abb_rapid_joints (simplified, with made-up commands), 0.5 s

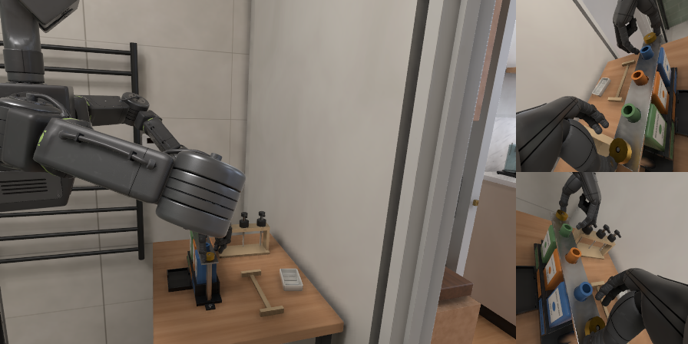R joints 78 51 -107 131 32 -58 69, 412 -98 132, -1 0 -100, 88 48 -1, 44, tips 8 6 105, 20 62 105, 5 63 105, -9 34 56, -18 33 50. L joints 96 48 -124 117 51 -31 45, 460 109 133, 0 0 -100, -68 73 0, 36, tips 8 -14 104, 20 -63 106, 5 -62 105, -9 -34 55, -18 -33 50. Torso joints 785. Base. Camera 156 -821 517, 45 86 -23, 89 -45 4
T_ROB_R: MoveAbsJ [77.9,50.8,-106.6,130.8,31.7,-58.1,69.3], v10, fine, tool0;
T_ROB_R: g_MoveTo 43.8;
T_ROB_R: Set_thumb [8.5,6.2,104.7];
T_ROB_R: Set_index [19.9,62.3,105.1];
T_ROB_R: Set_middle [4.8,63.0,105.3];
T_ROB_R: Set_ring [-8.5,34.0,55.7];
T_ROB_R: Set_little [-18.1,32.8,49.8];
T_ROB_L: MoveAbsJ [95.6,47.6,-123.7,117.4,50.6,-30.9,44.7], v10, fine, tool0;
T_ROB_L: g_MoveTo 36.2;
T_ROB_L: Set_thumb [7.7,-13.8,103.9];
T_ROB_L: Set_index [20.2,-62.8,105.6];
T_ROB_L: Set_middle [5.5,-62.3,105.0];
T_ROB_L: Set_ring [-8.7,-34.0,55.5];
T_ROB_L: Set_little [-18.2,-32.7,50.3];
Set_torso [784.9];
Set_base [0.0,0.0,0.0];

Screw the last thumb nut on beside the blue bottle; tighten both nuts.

T_ROB_R: MoveAbsJ [79.9,51.0,-107.8,127.5,33.2,-54.6,67.7], v50, fine, tool0;
T_ROB_R: g_MoveTo 17.8;
T_ROB_R: Set_thumb [14.2,32.5,100.6];
T_ROB_R: Set_index [19.9,62.1,105.1];
T_ROB_R: Set_middle [4.8,63.4,105.3];
T_ROB_R: Set_little [-17.3,32.9,49.2];
T_ROB_L: MoveAbsJ [94.0,45.1,-121.8,118.2,46.9,-33.3,49.7], v40, fine, tool0;
T_ROB_L: g_MoveTo 26.2;
T_ROB_L: Set_thumb [16.5,-23.4,103.7];
T_ROB_L: Set_middle [5.4,-62.4,104.9];
T_ROB_L: Set_ring [-8.7,-33.3,55.5];
T_ROB_L: Set_little [-18.0,-32.6,50.4];
Set_torso [785.7];
